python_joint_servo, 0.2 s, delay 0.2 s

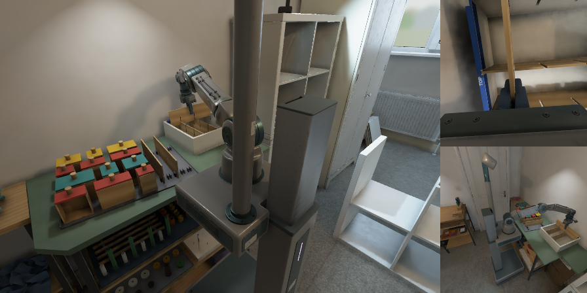R joints 12 68 -20 39 11 72 69, 732 -261 149, 0 -15 -99, -100 4 0, 5. Torso joints 611. Base. Camera -382 501 617, 65 -59 -48, -68 -74 -2
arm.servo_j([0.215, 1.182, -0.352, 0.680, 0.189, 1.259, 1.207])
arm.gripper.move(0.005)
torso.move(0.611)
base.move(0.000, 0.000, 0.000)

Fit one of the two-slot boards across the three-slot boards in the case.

arm.servo_j([0.216, 1.211, -0.341, 0.699, 0.199, 1.217, 1.206])
arm.gripper.move(0.000)
